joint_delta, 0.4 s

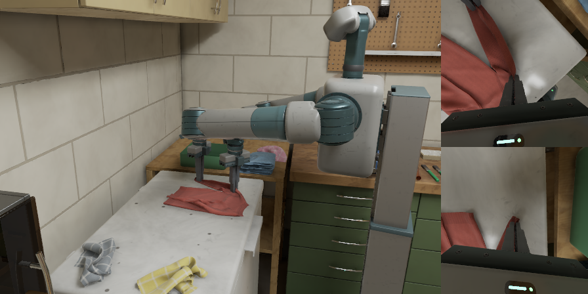R joints 70 26 -81 79 -107 87 58, 683 -152 14, 0 0 -100, -11 -99 0, 4. L joints 84 1 -108 97 -99 73 66, 493 -104 14, 1 0 -100, -53 -85 -1, 3. Torso joints 766. Base. Camera -35 1243 665, 38 -87 -30, -91 -40 1

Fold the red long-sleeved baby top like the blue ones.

R526479492505500539521499 L513526520535507498542497 B500500500
